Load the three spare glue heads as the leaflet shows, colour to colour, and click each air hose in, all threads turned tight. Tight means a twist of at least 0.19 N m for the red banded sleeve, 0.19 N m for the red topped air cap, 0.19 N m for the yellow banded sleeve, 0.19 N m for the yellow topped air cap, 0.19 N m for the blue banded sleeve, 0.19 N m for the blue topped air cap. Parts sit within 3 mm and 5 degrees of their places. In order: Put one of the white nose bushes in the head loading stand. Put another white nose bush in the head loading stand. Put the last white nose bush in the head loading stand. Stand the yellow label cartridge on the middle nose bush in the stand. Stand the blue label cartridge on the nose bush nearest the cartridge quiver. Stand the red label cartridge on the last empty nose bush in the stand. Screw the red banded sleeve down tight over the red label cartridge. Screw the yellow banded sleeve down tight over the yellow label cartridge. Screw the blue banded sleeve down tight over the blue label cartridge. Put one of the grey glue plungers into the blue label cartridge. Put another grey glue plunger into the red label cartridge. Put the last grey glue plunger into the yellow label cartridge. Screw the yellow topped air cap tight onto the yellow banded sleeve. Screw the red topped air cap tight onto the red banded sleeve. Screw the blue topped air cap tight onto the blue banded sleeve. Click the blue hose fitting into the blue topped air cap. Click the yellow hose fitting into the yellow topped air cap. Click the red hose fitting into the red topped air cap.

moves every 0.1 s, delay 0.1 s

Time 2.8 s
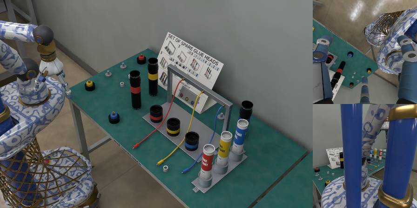C542 R398744548501600500421501561142t500418647i571541647m429541647e319690571

hold
R500497500
R500491500e500491500
R500483500e500482500
R501477500e500477500
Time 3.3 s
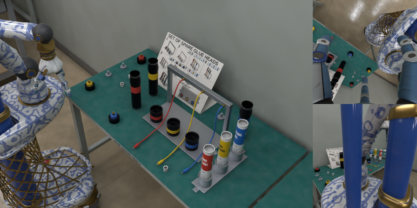C542 R398741548501600500421501561142t500418647i571541647m429541647e319689571

R500473500e501478500
R500474500e501479500
R500478501e500479500
R500480501e500479500
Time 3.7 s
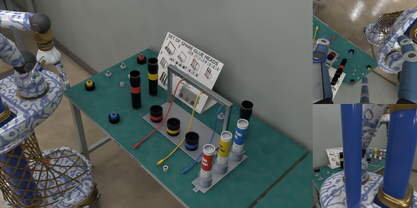C542 R398730548501600500421501561142t500418647i571541647m429541647e320680571

R500480500e500479500
R500484500e500480500
R500490500e499484500
hold
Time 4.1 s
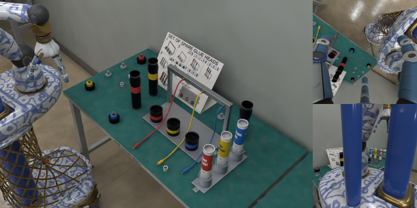C542 R398723548501600500421501561142t500418647i571541647m429541647e320671571

hold
hold
hold
hold
B500498499
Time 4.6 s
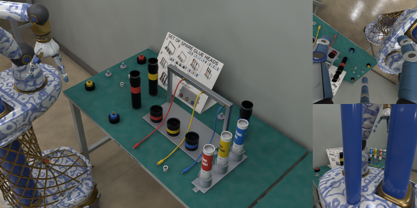C542 R398723548501600500421501561142t500418647i571541647m429541647e319669571

B501492498
B501484496
B501477493
B502470490
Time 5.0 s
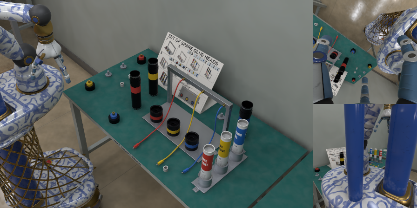C542 R402723545501600500421501562142t500418647i571541647m429541647e322669569

B503463489
B503458487
B503453486
B503450485
